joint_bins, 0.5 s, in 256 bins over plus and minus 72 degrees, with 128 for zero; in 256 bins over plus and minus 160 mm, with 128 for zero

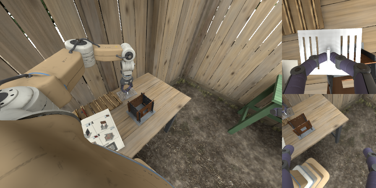R joints 120 50 -60 130 -84 19 -123, 363 -169 554, 49 47 -73, 62 -78 -8, 126, tips 0 -74 146, 0 74 147. L joints 91 45 -101 78 -84 -8 -78, 433 440 213, 3 19 -98, 94 -35 -4, 0, tips 0 8 145, 0 -8 146. Torso joints 641. Base. Head 36 46. Camera 82 49 711, 56 41 -72, 59 -81 0

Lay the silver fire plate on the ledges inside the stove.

129 128 127 128 128 128 128 255 128 128 128 128 128 128 142 95 100 125 140 151 167 0 128 128 128 128 128 128 127 128 128 128 128 128
